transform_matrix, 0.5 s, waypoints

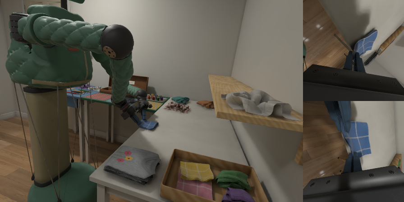R 570 66 803, 69 14 -71, 72 -5 69, 3. L 570 152 803, 39 -65 -65, 59 -37 72, 8. Base. Camera 931 -849 1213, -29 92 -25, 94 32 8
right matrix: -0.066 0.721 0.690 0.570 0.988 -0.047 0.145 0.066 0.137 0.691 -0.709 0.803; gripper: 0.003
left matrix: 0.707 0.588 0.393 0.570 0.667 -0.370 -0.647 0.152 -0.235 0.720 -0.653 0.803; gripper: 0.008
base: 0.000 0.000 0.000

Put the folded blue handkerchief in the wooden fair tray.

right matrix: -0.056 0.749 0.660 0.669 0.987 -0.056 0.148 0.040 0.148 0.660 -0.736 0.916; gripper: 0.000
left matrix: 0.679 0.639 0.362 0.669 0.690 -0.386 -0.612 0.125 -0.251 0.665 -0.703 0.917; gripper: 0.006
